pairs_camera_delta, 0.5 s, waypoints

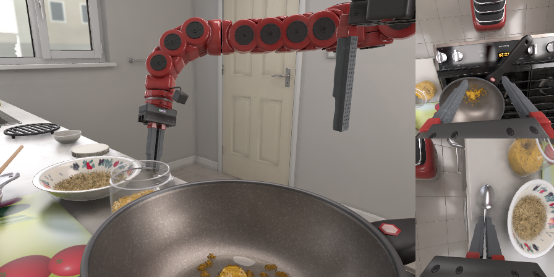R -126 63 715, -8 99 -14, -78 -14 -61, 5. L 179 -13 314, 1 97 25, 68 18 -71, 80. Camera 1176, -1 -97 -26

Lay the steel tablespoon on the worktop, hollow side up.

R: position x=+0 y=+1 z=+1 grip=+15 | L: position x=+0 y=+0 z=+0
